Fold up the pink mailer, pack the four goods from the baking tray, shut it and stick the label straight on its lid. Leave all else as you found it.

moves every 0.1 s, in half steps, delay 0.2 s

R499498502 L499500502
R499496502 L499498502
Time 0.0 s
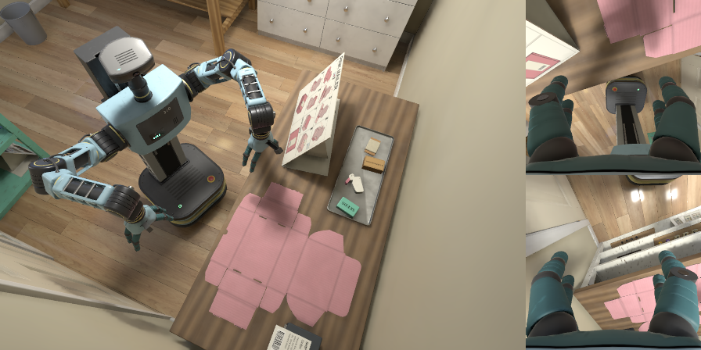C563 R411737323500600500569500573112t519434631i519566631m481566631r481434631e343702353 L497740394500600500432500427112t519566631i519434631m481434631r481566631e473702465

R499492502e504492499 L499492502e501494496
R499484504e503484499 L499482504e501486498
R499472504e503474499 L499472504e501474498
R499462504e503464499 L499464504e501466498
R499452502e504454499 L499454502e501456496
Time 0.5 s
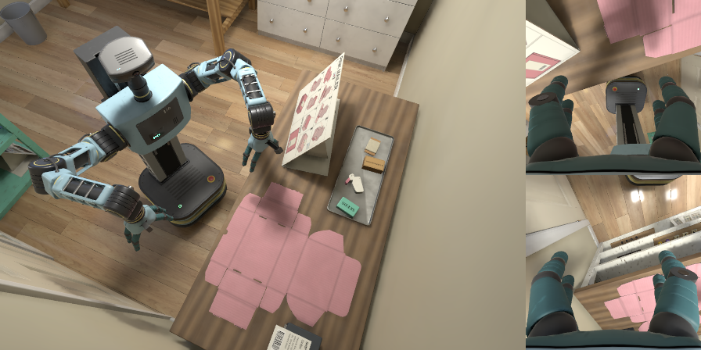C563 R411736323500600500569500573112t519434631i519566631m481566631r481434631e343701353 L497739394500600500432500427112t519566631i519434631m481434631r481566631e473701465

R499444502e504446499 L499444502e499448496
R499436502e506442502 L499436502e497444495
R499430504e508440502 L499430504e496444492
R499432504e508442502 L499432504e498446493
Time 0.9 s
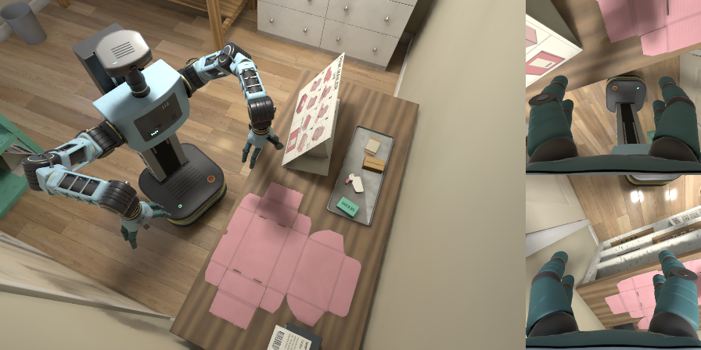C563 R411729323500600500569500573112t519434631i519566631m481566631r481434631e343695353 L497733394500600500432500427112t519566631i519434631m481434631r481566631e473694465

R499436502e506444502 L499438504e499446496
R499442502e504444499 L499442502e499446496
R499442502e504444499 L499444502e501446496
R499442504e504444499 L499442502e501446496
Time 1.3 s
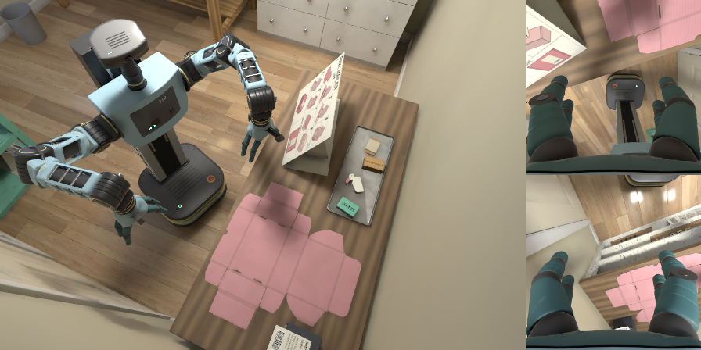C563 R411719323500600500569500573112t519434631i519566631m481566631r481434631e343685353 L497722394500600500432500427112t519566631i519434631m481434631r481566631e473685465

R499444504e503444499 L499444504e501446498
R499442504e504444499 L499442504e501446498
R499444502e504444499 L499444504e501446498
R499442502e504444499 L499442504e499446496
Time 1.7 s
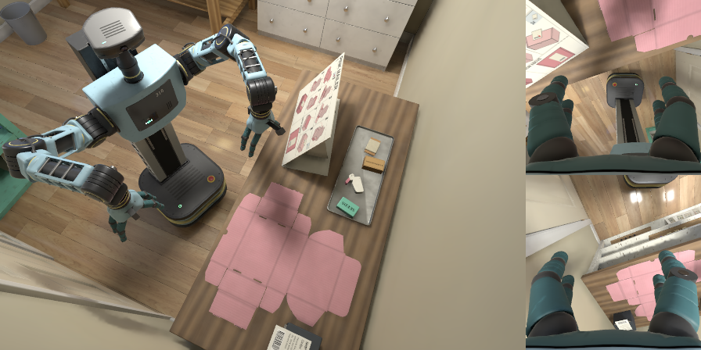C563 R411710323500600500569500573112t519434631i519566631m481566631r481434631e343676353 L497713394500600500432500427112t519566631i519434631m481434631r481566631e473676465

R499444502e504444499 L499444502e499446496
R499440504e504442499 L499442502e499446496
R499442504e504442499 L499442502e501444496
R499440504e504442499 L499440504e501444496
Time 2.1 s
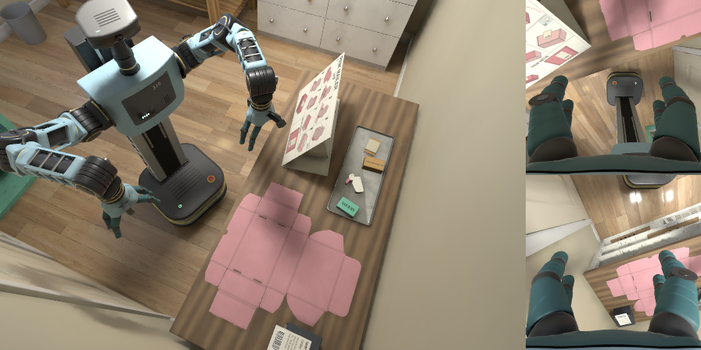C563 R411701323500600500569500573112t519434631i519566631m481566631r481434631e343667353 L497704394500600500432500427112t519566631i519434631m481434631r481566631e473667465

R499442504e504442499 L499442504e501444498
R499440502e504442499 L499442504e499444497
R499440502e504442499 L499440504e499444496
R499442502e504442499 L499442504e501444496
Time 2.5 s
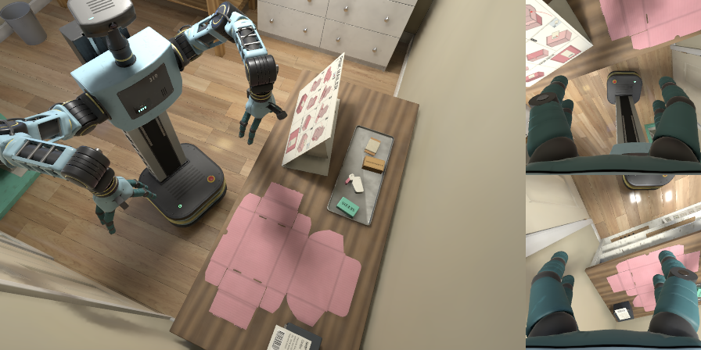C563 R411691323500600500569500573112t519434631i519566631m481566631r481434631e343658353 L497694394500600500432500427112t519566631i519434631m481434631r481566631e473657465

R499442504e504442499 L499442504e501444496
R499442504e504442499 L499444504e501446496
R499442504e504444499 L499444504e499446496
R499442504e504446499 L499444504e499448496
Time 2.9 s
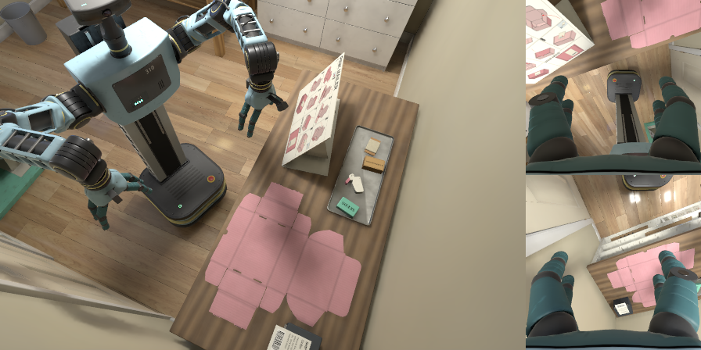C563 R411682323500600500569500573112t519434631i519566631m481566631r481434631e343648353 L497685394500600500432500427112t519566631i519434631m481434631r481566631e473648465

R499444504e504446499 L499444502e499448496
R499444502e504446499 L499444502e501448496
R499442502e504444499 L499442504e499446496
R499444502e504444499 L499444504e501446496
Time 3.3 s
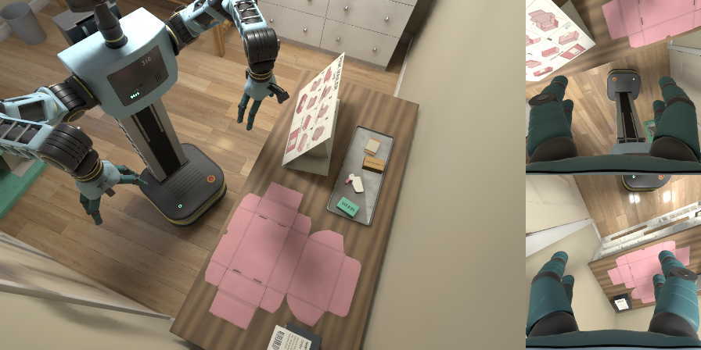C563 R411673323500600500569500573112t519434631i519566631m481566631r481434631e343639353 L497676394500600500432500427112t519566631i519434631m481434631r481566631e473639465

R501442504e504444499 L499444504e501446496
R501442504e504444499 L499444504e501446496
R499444504e503444499 L499446504e501446496
R499452504e501446498 L499452504e503446499
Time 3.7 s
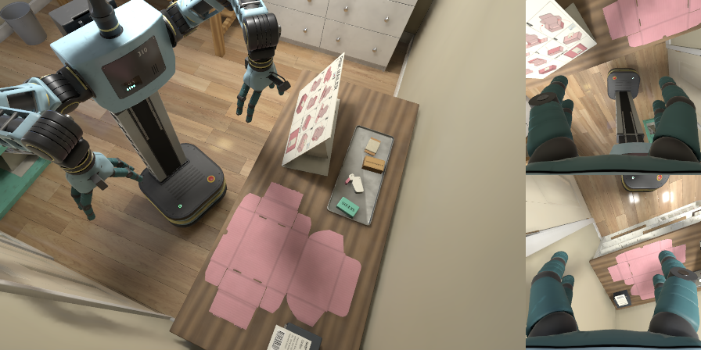C563 R411664323500600500569500573112t519434631i519566631m481566631r481434631e343630353 L497667394500600500432500427112t519566631i519434631m481434631r481566631e473630465

R499462504e501454498 L499460504e503454499
R499472504e503466499 L499470504e503468499
R499482504e503482499 Le501482496
hold
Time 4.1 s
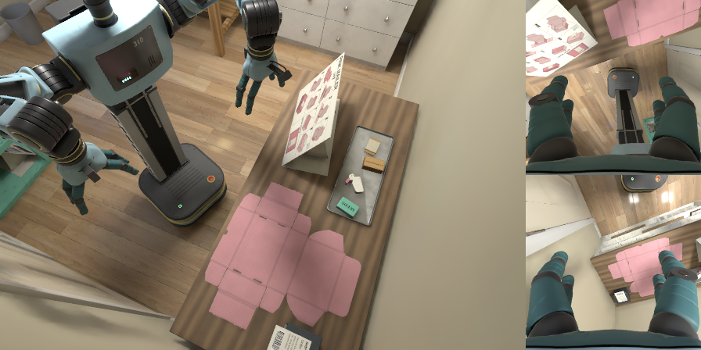C563 R411656323500600500569500573112t519434631i519566631m481566631r481434631e343621353 L497659394500600500432500427112t519566631i519434631m481434631r481566631e473621465

R499494502
hold
hold
hold
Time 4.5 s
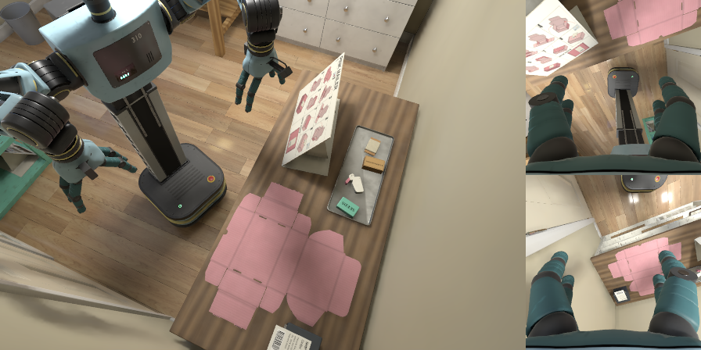C563 R411654323500600500569500573112t519434631i519566631m481566631r481434631e343619353 L497657394500600500432500427112t519566631i519434631m481434631r481566631e473618466

hold
L500506500500504500500
L502524494503512499500
R499498504 L503554484506524495500e515534478
L504588474509540492500e527554468
L505620464511556491500e535576461
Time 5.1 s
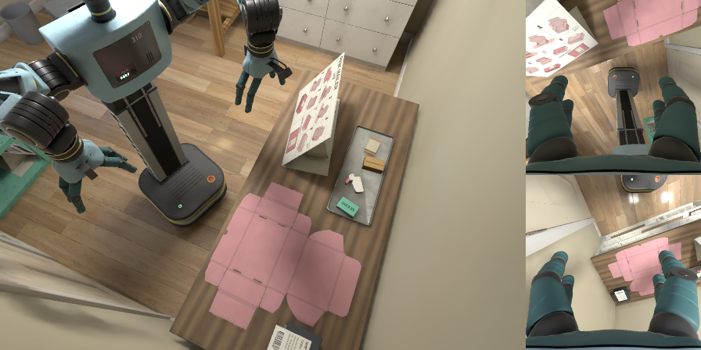C563 R411654323500600500569500573112t519434631i519566631m481566631r481434631e343619353 L497658394500600501430500428112t519566631i519434631m481434631r481566631e474619465

L502648454511570491500e539596456
L495670448509582490500e539616454
L484684443505592491500e536636457
L477690440499598491500e532652466
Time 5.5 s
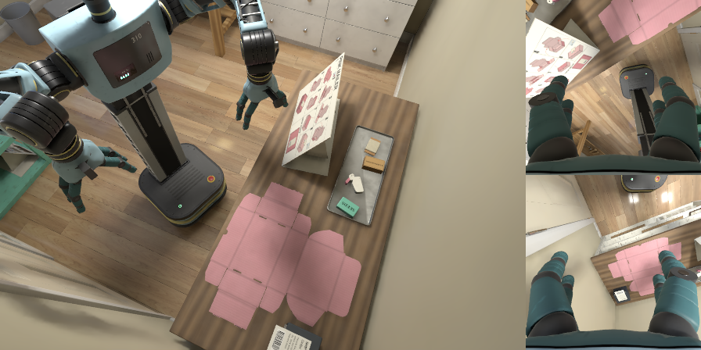C563 R411654323500600500569500573112t519434631i519566631m481566631r481434631e343619353 L498675388505600506414508450112t519566631i519434631m481434631r481566631e478629460

L470690441492600491500e524666478
Re506500500 L468684442486598490500e512674487
L470672449483592488500e499678502
L474656461479582485500e488674511
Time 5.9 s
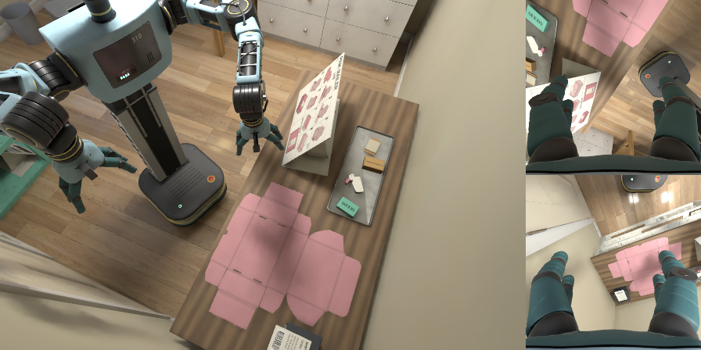C563 R411654323500600500569500573112t519434631i519566631m481566631r481434631e343619353 L496705378512599504401512500112t519566631i519434631m481434631r481566631e484652453

L485640474480570483500e478664525
L497624489481558480500e470650535
L508608502484548478500e465632539
L517592514488536477500e462612541
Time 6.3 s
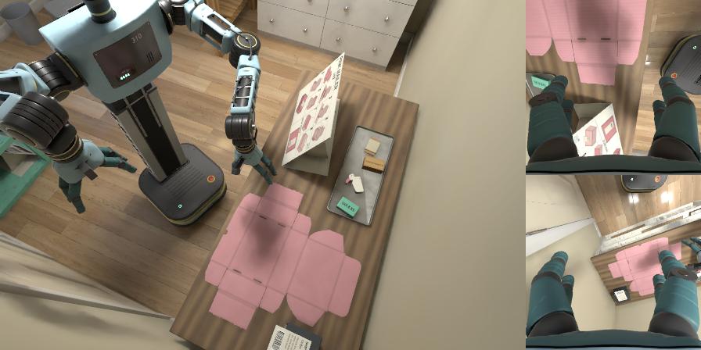C563 R411654323500600500569500573112t519434631i519566631m481566631r481434631e343619353 L491732370517598488412520544112t519566631i519434631m481434631r481566631e483679454

L519574520492526479500e463590537
L520556523495518482500e470568530
L515538519498512487500e479544521
Le488524511
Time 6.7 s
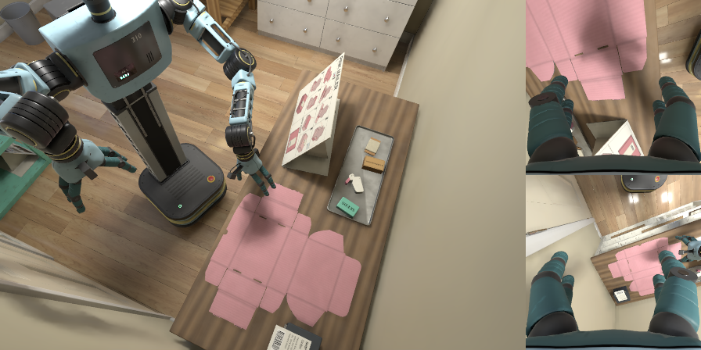C563 R411654323500600500569500573112t519434631i519566631m481566631r481434631e343619353 L493747370523594477428533561112t519566631i519434631m481434631r481566631e477698460

hold
hold
L499500504
hold
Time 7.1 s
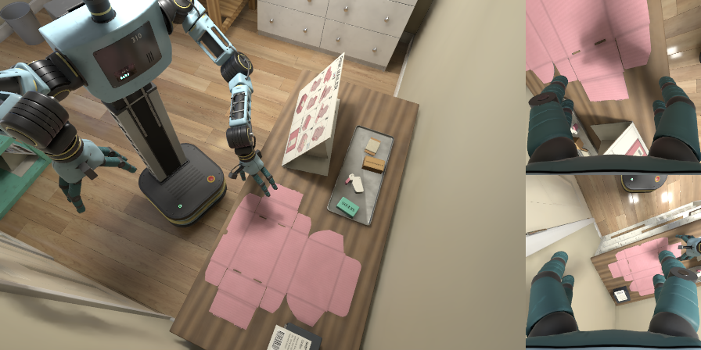C563 R411654323500600500569500573112t519434631i519566631m481566631r481434631e343619353 L495752372527593474433537564112t519566631i519434631m481434631r481566631e475704463

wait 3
L499498504
hold
hold
L501498504
hold
hold
L499498504
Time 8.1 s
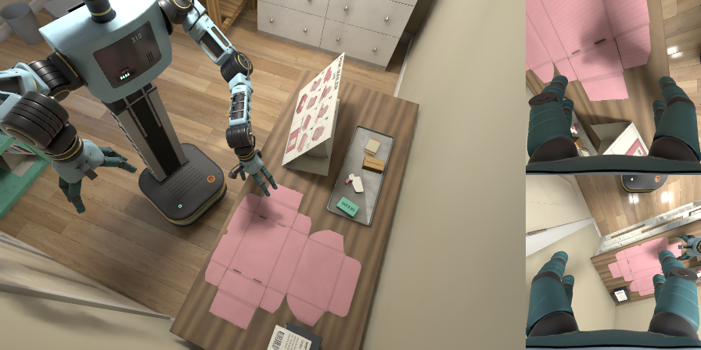C563 R411654323500600500569500573112t519434631i519566631m481566631r481434631e343619353 L495752373527593474433537564112t519566631i519434631m481434631r481566631e475704463

hold
R505504504501498498500
R517514507504494495500
R532530510508488488500
R548548513514484481500
R566562516518478474500
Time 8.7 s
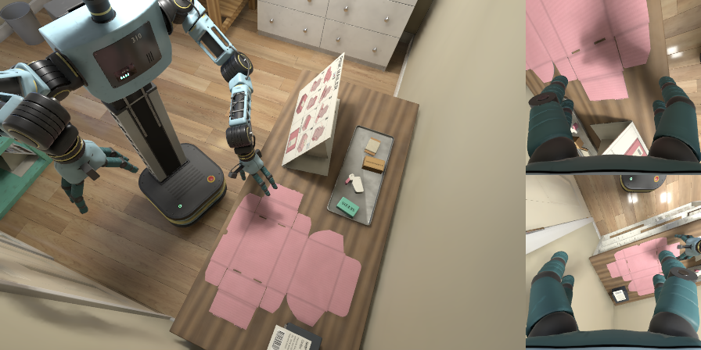C563 R412655323501600501567498574112t519434631i519566631m481566631r481434631e343619353 L495752373527593474433537564112t519566631i519434631m481434631r481566631e475704464

R580576520523476467500
R592586528527474460500e521562460
R601594533532476451500e516576457
R606598537534478444500e514588456
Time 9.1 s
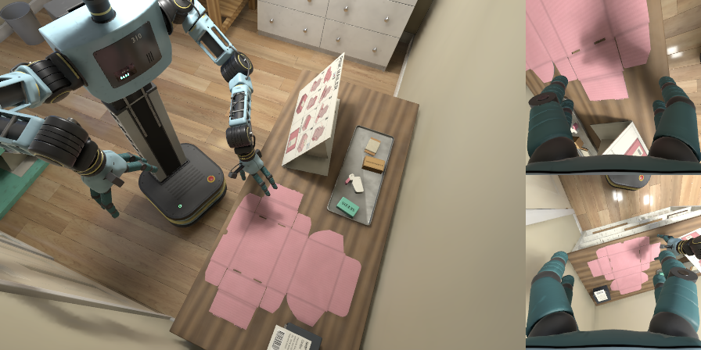C563 R423665326514598512557482580112t519434631i519566631m481566631r481434631e345624349 L495752373527593474433537564112t519566631i519434631m481434631r481566631e475704464

R608598536535484435500e507596458
R606596531535494429500e502606461
R598592520533506427500e492612466
R587590502531518426500e483618474
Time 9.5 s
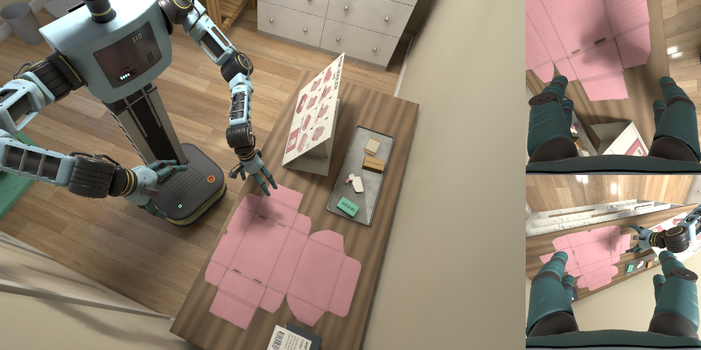C563 R439679331535589530540457581112t519434631i519566631m481566631r481434631e348636343 L495752373527593474433537564112t519566631i519434631m481434631r481566631e475704464

R572590476527534427500e470624482
R550596446521548431500e463620493
R522606417515564440500e454618500
R490618390504576453500e440608511
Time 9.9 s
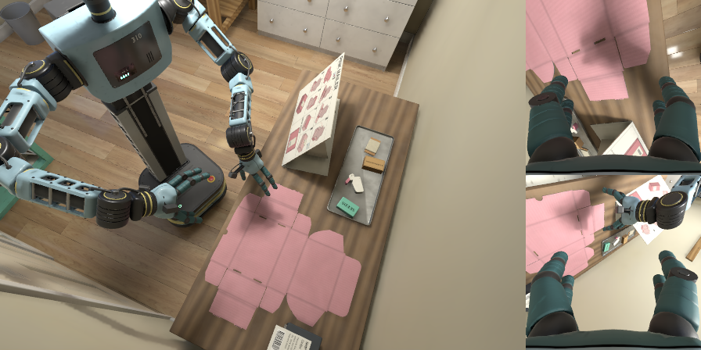C563 R456695332571558540520429567112t519434631i519566631m481566631r481434631e346654338 L495752373527593474433537564112t519566631i519434631m481434631r481566631e475704464

R458630372495588467500e435604520
R439636364488594479500e442598526
R447624373481598486500
R483600399480600490500e506610533
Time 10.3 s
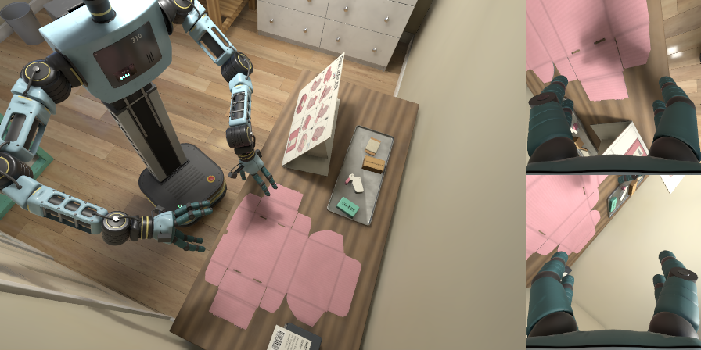C563 R456714314593536508525421556112t519434631i519566631m481566631r481434631e338672339 L495752373527593474433537564112t519566631i519434631m481434631r481566631e475704464

R523574434488600492500e550628543
R540562464501602496500e582644561
R520566481522604505500e593646579
R476576482539604516500e589632590
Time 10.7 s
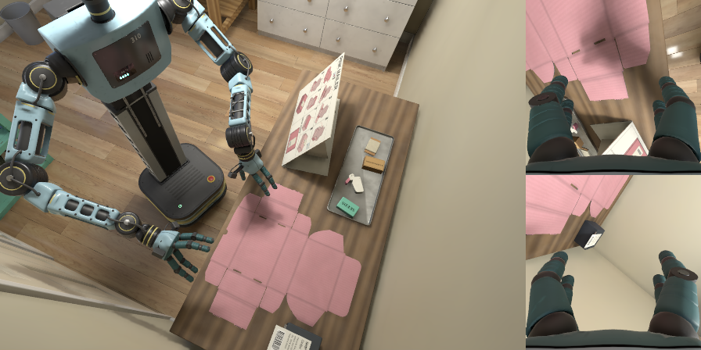C563 R455728297586527457546423544112t519434631i519566631m481566631r481434631e336688343 L495752373527593474433537564112t519566631i519434631m481434631r481566631e475704464

R428582476557596526500e575606588
R393580473568582531500e559576575
R378570475574564531500e545550556
R379556484574546525500e534530538
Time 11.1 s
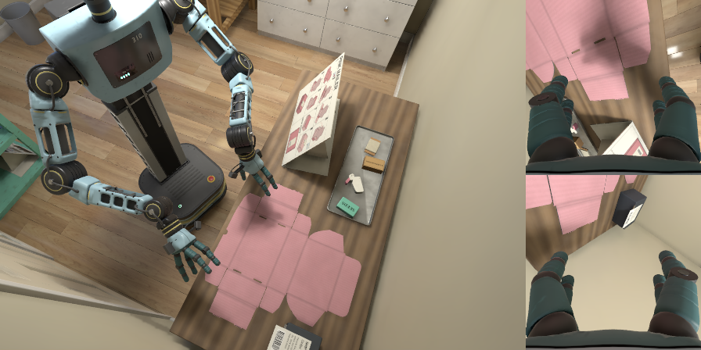C563 R451740292551546427565424498112t519434631i519566631m481566631r481434631e349709355 L495752373527593474433537564112t519566631i519434631m481434631r481566631e475704464

R393542494572530518500e526518525
R408530507568518511500e521510515
R426520515561508504500e518506510
R441512522552502499500e515504507
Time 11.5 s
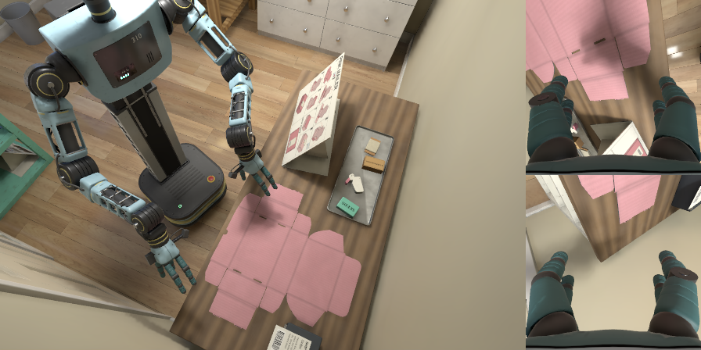C563 R432750289526578442568443454112t519434631i519566631m481566631r481434631e354716363 L495752373527593474433537564112t519566631i519434631m481434631r481566631e475704464

R455508524543500497500e513502506
R466504521533498495500e511500505
R478502518524498497500e510500503
R488500513
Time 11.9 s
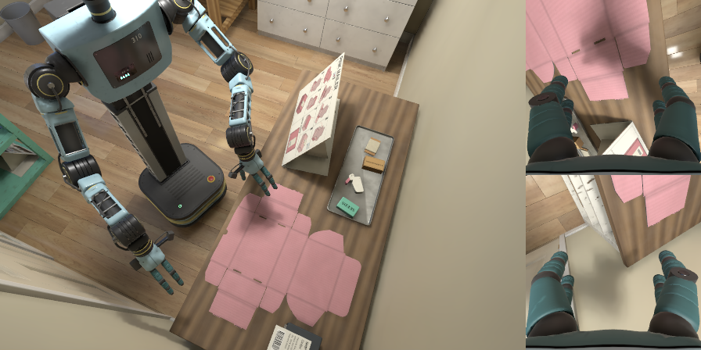C563 R422752292525591466567458438112t519434631i519566631m481566631r481434631e355717365 L495752373527593474433537564112t519566631i519434631m481434631r481566631e475704464

hold
R497498503
hold
hold
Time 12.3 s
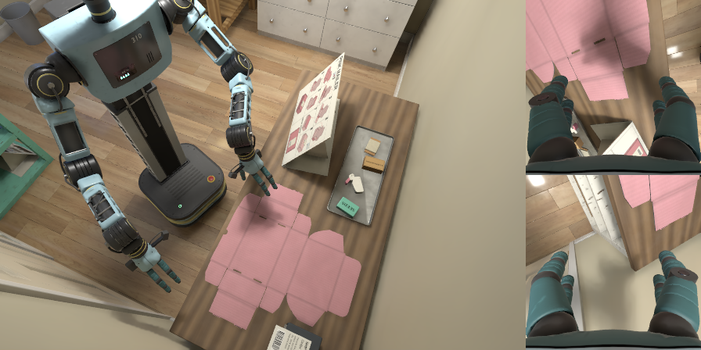C563 R420753294527593474567463436112t519434631i519566631m481566631r481434631e356717365 L495752373527593474433537564112t519566631i519434631m481434631r481566631e475704464

hold
hold
R499496504
R498496506
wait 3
R499498502
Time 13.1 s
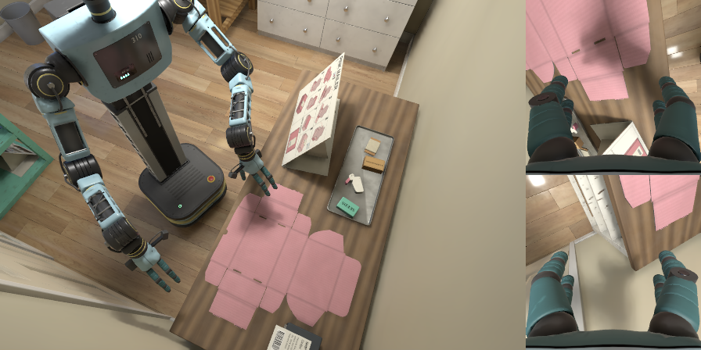C563 R420752294527593474567463436112t519434631i519566631m481566631r481434631e356717365 L495752373527593474433537564112t519566631i519434631m481434631r481566631e475704464

B504497504
B513491512
B524485521
B534479529
B542474536
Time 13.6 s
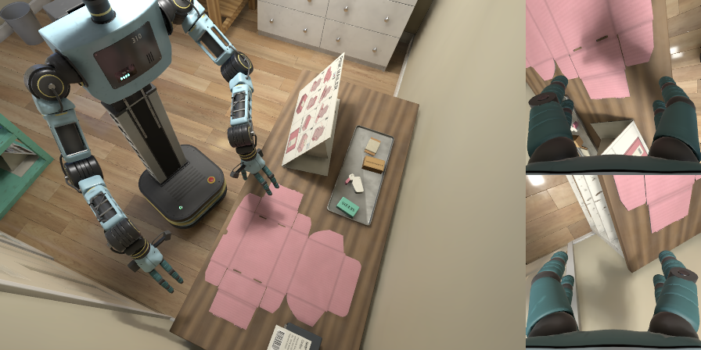C563 R424751293527593474568462437112t519434631i519566631m481566631r481434631e358717362 L498752373528593475432538563112t519566631i519434631m481434631r481566631e475704463

B548470542
B552468545
B554466547
B554467547
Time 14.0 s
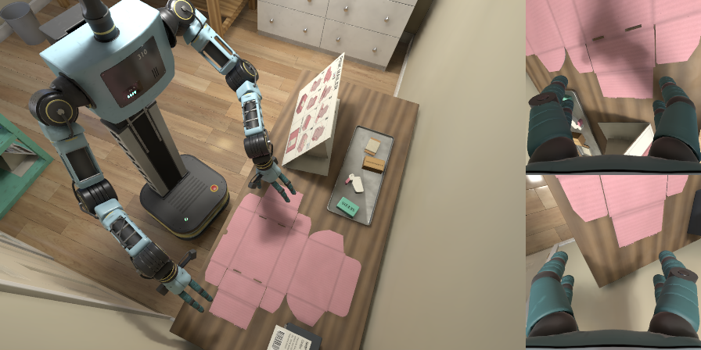C563 R449753277530593478575463445112t519434631i519566631m481566631r481434631e373717343 L513752365530593478425537555112t519566631i519434631m481434631r481566631e480704454

B552469545
B547471540
B540475534
B531480527
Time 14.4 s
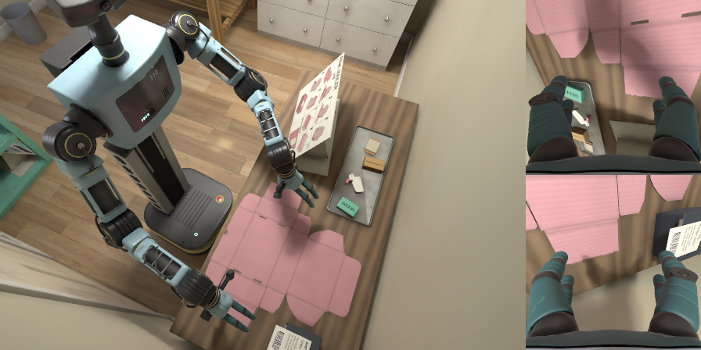C563 R480753264532593482581463455112t519434631i519566631m481566631r481434631e396717319 L532752359533593482419537545112t519566631i519434631m481434631r481566631e488704443

B521487519
B510493510
hold
hold
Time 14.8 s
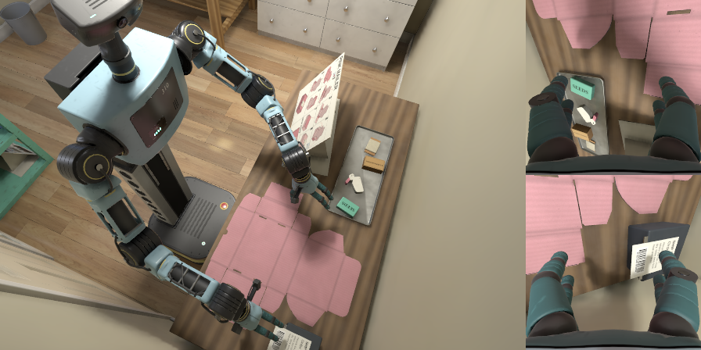C563 R497753259533593484584463461112t519434631i519566631m481566631r481434631e412717306 L542753357534593485416537539112t519566631i519434631m481434631r481566631e493704438

hold
hold
hold
hold
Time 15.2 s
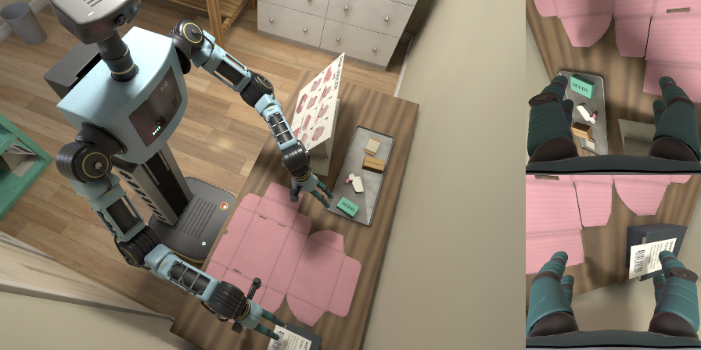C563 R497752259534593484584463461112t519434631i519566631m481566631r481434631e413717305 L542752358534593485416537539112t519566631i519434631m481434631r481566631e493704437

hold
hold
R500542500t500508500i500492500m500492500r500508500 L498544499t500492500i500508500m500508500r500492500
R503582499t500512500i500488500m500488500r500512500 L501584498t500488500i500512500m500512500r500488500
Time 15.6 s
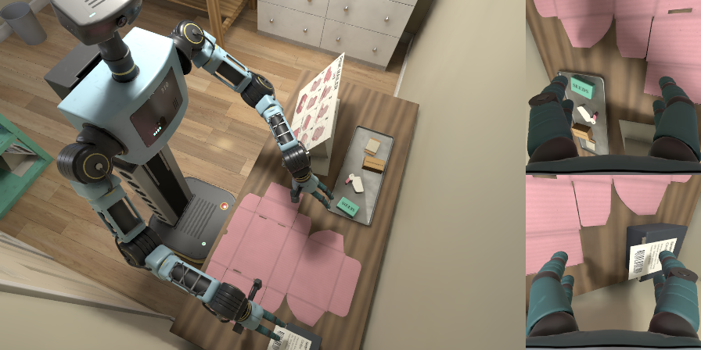C563 R497752259534593484584463461112t519434631i519566631m481566631r481434631e413717305 L542752358534593485416537539112t519566631i519434631m481434631r481566631e493704437

R503584499501498498500t500511500i500489500m500489500r500511500 L501586498t500489500i500512500m500512500r500488500
R500552500t500511500i500489500m500489500r500511500 L500552500t500489500i500511500m500511500r500489500
Rt500511500i500489500m500489500r500511500 Lt500489500i500511500m500511500r500489500
Rt500511500i500489500m500489500r500511500 Lt500489500i500511500m500511500r500489500
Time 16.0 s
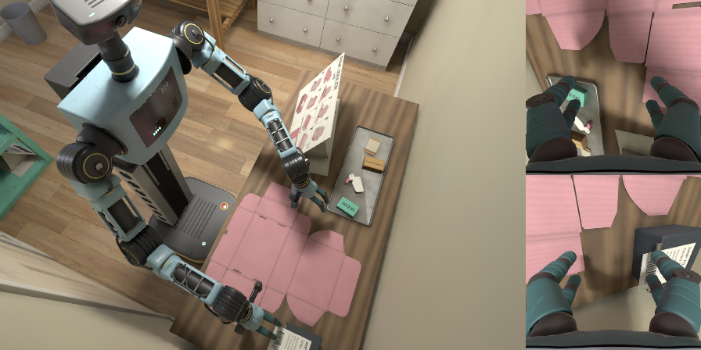C563 R498763258534593485584463461093t519446631i519555631m481555631r481445631e413718306 L543763357534593485415537539092t519554631i519446631m481446631r481554631e491706435

Rt500511500i500489500m500489500r500511500 Lt500489500i500511500m500511500r500489500
Rt500511500i500489500m500489500r500511500 Lt500489500i500511500m500511500r500489500
Rt500511500i500489500m500489500r500511500 Lt500489500i500511500m500511500r500489500
Rt500512500i500489500m500489500r500511500 Lt500488500i500511500m500511500r500489500
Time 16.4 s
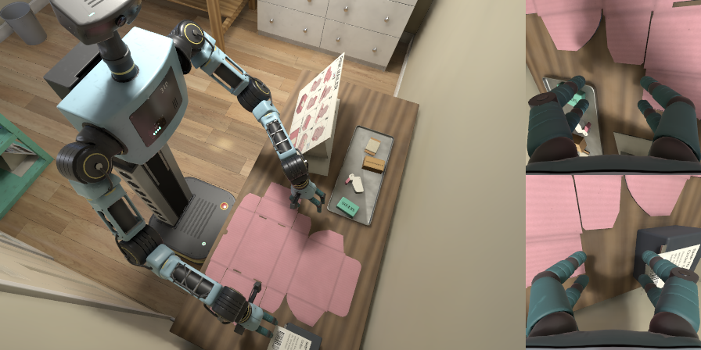C563 R497764259535592485584462462067t519460631i519543631m481543631r481458632e412719306 L542764357534593485416537539066t519540631i519458631m481458632r481542631e490707435

Rt500512500i500489500m500489500r500512500 Lt500488500i500512500m500512500r500488500
Rt500513500i500489500m500488500r500512500 Lt500487500i500512500m500512500r500488500
Rt500513500i500489500m500488500r500513500 Lt500487499i500513499m500513499r500487499
Rt500506499i500488499m500487499r500514499 Lt500494499i500513499m500513499r500487499
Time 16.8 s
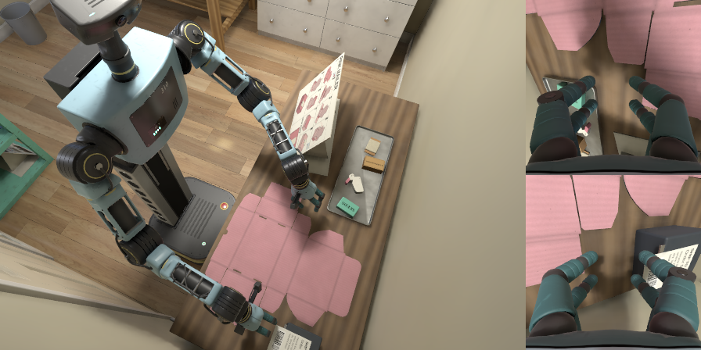C563 R497764259535592485584462462046t519475632i519536632m481531632r481471632e412719306 L542764357534593485416537539038t519525632i519471632m481471632r481529632e490707435

Rt500506499i500487499m500487499r500507499 Lt500494500i500506500m500506500r500494500
Ri500487500m500494500r500506500 Li500505500m500505500r500495500
Rt500503500i500488500m500495500r500504500 Lt500499500i500501500m500501500r500499500
Rt500503500i500496499m500496499r500506499 Lt500494498i500511497m500511497r500489497
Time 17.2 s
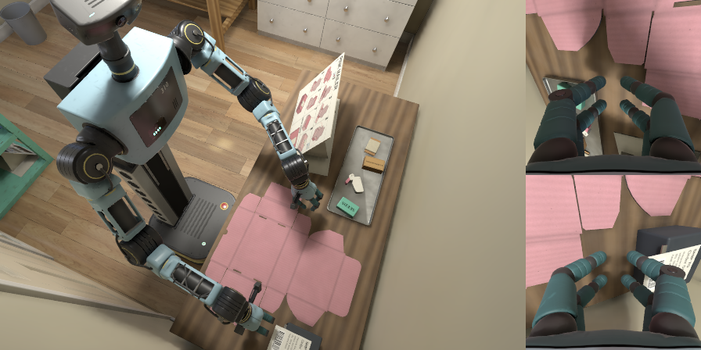C563 R497764258535593485584462462022t519485631i519523631m481517631r481483631e412719306 L542764357534593485416537539016t519515631i519483631m481483631r481517631e490707435

R499504504t500501500i500496500m500497500r500502500 L499504504t500499500i500501500m500501500r500499500
R503534511t500504499i500493498m500493498r500507498 L500534513t500495498i500507497m500507497r500493497
R504564520t500499500i500498500m500500501r500499500 L502566521t500502501i500498501m500498501r500502501
R502576521 L497578522
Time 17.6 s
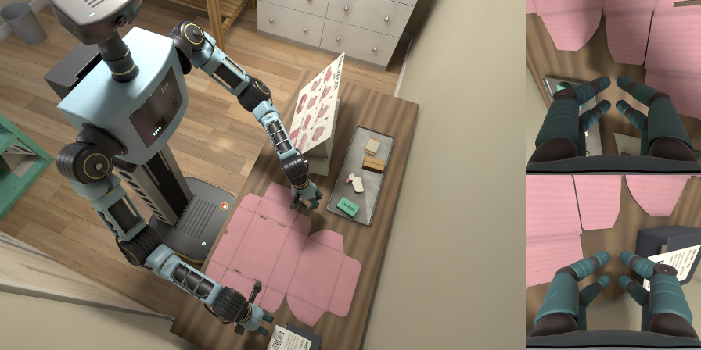C563 R497765259535593485584462462011t519488631i519515631m481513631r481488631e412719306 L542765357534593485416537539007t519512630i519488630m481488630r481512630e490707435

R495566517i500501501m500502501 L492568519
R486542512m500501500 L483542514r500501501
R477520514 L474520515
R462506522 L459510525
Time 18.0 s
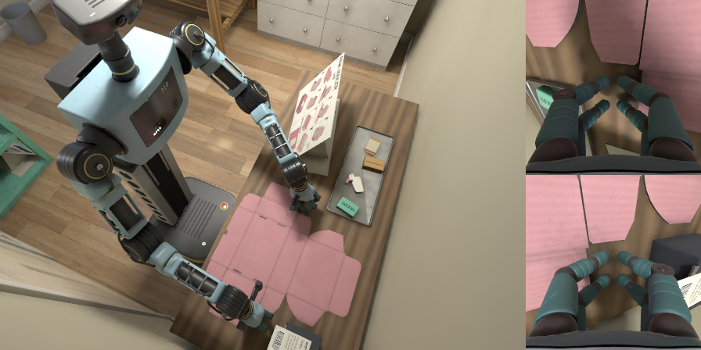C563 R498776261534593485584462462010t519487631i519513631m481512631r481487631e413720309 L542776360534593485415537539009t519513631i519487631m481487631r481513631e488709435

R448504534r500498501 L445508537500498500500r500504501
R436502543499498502500t500497501 L433506546t500505502r500505502e488522565
R431502548t500496502r500496502 L428506551t500506502r500506502
R430502550 L428506551t500507502r500507502
